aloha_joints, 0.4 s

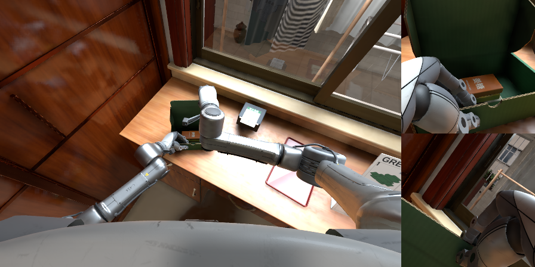R joints 36 22 -69 97 -26 -72 85, 644 8 238, 51 3 -86, 86 6 51, 0, tips 17 40 134, 24 54 136, 6 55 135, -12 55 132. L joints 2 23 -41 95 7 -30 64, 526 90 45, 8 -59 -80, -100 -7 -5, 0, tips 17 -44 133, 25 -56 135, 6 -56 135, -12 -56 131. Torso joints 931. Base. Head 2 58. Camera 120 3 816, 53 2 -85, 4 -100 0
[0.034, 0.404, -0.715, 1.663, 0.118, -0.528, 1.112, 0.00, 0.017, -0.044, 0.133, 0.025, -0.056, 0.135, 0.006, -0.056, 0.135, -0.012, -0.056, 0.131, 0.633, 0.381, -1.206, 1.700, -0.456, -1.264, 1.476, 0.00, 0.017, 0.040, 0.134, 0.024, 0.054, 0.136, 0.006, 0.055, 0.135, -0.012, 0.055, 0.132, 0.931, 0.000, 0.000, 0.000, 0.035, 1.014]

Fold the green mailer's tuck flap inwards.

[0.035, 0.394, -0.717, 1.634, 0.118, -0.522, 1.109, 0.00, 0.023, -0.085, 0.109, 0.020, -0.035, 0.123, 0.005, -0.042, 0.128, -0.012, -0.049, 0.128, 0.547, 0.378, -1.306, 1.526, -1.003, -1.214, 1.831, 0.00, 0.019, 0.063, 0.125, 0.021, 0.042, 0.129, 0.006, 0.047, 0.131, -0.011, 0.050, 0.130, 0.931, 0.000, 0.000, 0.000, 0.035, 1.014]
